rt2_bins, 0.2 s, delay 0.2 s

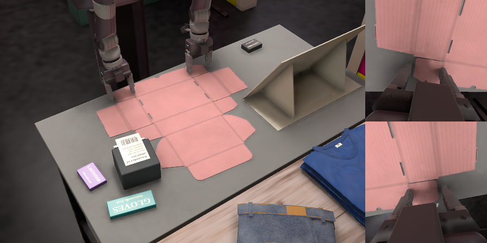R 330 -157 17, 14 7 -99, 1 -100 -7, 73. L 324 166 17, 14 -7 -99, 2 -100 7, 72. Base. Camera 1474 -463 1029, -64 31 -71, 45 90 -1

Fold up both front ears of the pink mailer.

0 128 133 128 128 128 128 60 128 124 128 128 128 128 59 128 128 128
